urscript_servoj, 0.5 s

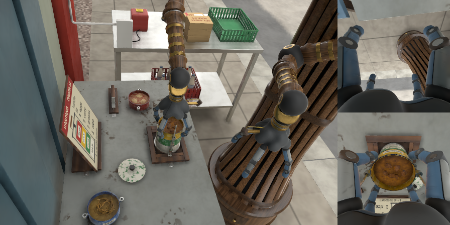R joints 66 79 -124 107 67 -62 43, 550 -380 136, 0 1 -100, 99 11 0, 116, tips 0 -70 178, 68 -1 179, 0 66 179, -68 -1 179. L joints -93 53 95 118 -54 -103 68, 497 7 248, 0 0 -100, 0 -100 0, 195, tips 0 110 179, 110 0 179, 0 -110 179, -110 0 179. Torso joints 520. Base. Camera 1233 43 1032, -59 -39 -71, -64 75 13
servoj([1.1585, 1.3738, -2.1591, 1.8619, 1.1750, -1.0864, 0.7540]) # right
rq_move(104) # right
set_thumb([0.000, -0.070, 0.178]) # right
set_index([0.068, -0.001, 0.179]) # right
set_middle([0.000, 0.066, 0.179]) # right
set_ring([-0.068, -0.001, 0.179]) # right
servoj([-1.6198, 0.9188, 1.6532, 2.0555, -0.9481, -1.7965, 1.1809]) # left
rq_move(0) # left
set_thumb([0.000, 0.110, 0.179]) # left
set_index([0.110, 0.000, 0.179]) # left
set_middle([0.000, -0.110, 0.179]) # left
set_ring([-0.110, 0.000, 0.179]) # left
set_torso([0.520])
set_base([0.000, 0.000, 0.0000])

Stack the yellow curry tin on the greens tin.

servoj([1.1746, 1.4229, -2.1202, 1.9241, 1.2115, -1.1221, 0.7666]) # right
rq_move(68) # right
set_thumb([0.000, -0.084, 0.178]) # right
set_index([0.084, 0.000, 0.179]) # right
set_middle([0.000, 0.083, 0.179]) # right
set_ring([-0.083, 0.000, 0.179]) # right
servoj([-1.6207, 0.9181, 1.6548, 2.0555, -0.9469, -1.7954, 1.1812]) # left
set_base([0.000, 0.000, -0.0001])
